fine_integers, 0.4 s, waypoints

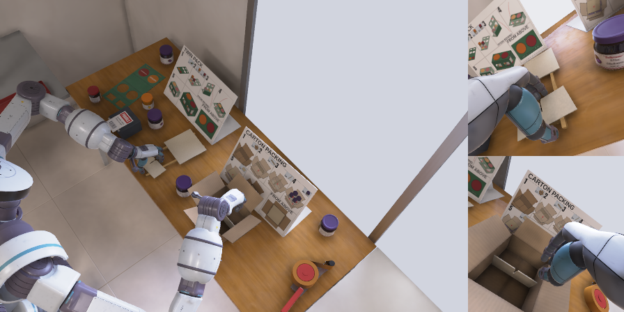R 788 -336 194, 4 1 -100, 100 8 4, 16, tips 21 40 154, 30 76 154, 6 77 154. L 692 137 23, 1 0 -100, -100 -6 -1, 81, tips 21 -7 153, 30 -109 155, 6 -109 155. Base. Camera 244 -902 1828, 37 39 -84, 77 -63 5
78800,-33584,19386,21106,22935,470,1623,2138,3968,15350,3012,7604,15444,616,7658,15409,69194,13750,2305,-22865,21438,-67,8099,2124,-741,15325,3020,-10866,15466,592,-10893,15451,0,0,0

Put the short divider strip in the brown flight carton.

78792,-33591,19358,21106,22935,469,1628,2156,3962,15349,3010,7545,15446,619,7664,15406,69193,13749,2296,-22862,21438,-63,5024,2134,-2382,15329,3016,-9186,15468,596,-9215,15455,3,5,0
